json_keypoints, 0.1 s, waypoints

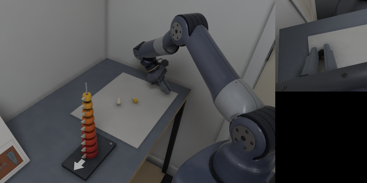R 535 -160 17, -57 -34 -75, -50 86 -2, 14. Base. Camera -69 516 661, 62 -51 -60, -58 -81 8
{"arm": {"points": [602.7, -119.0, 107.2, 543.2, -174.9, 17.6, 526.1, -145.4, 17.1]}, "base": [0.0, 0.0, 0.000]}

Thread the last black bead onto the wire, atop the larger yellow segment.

{"arm": {"points": [601.3, -116.8, 138.0, 538.6, -166.6, 48.1, 528.3, -149.0, 47.8]}, "base": [0.0, 0.6, 0.000]}
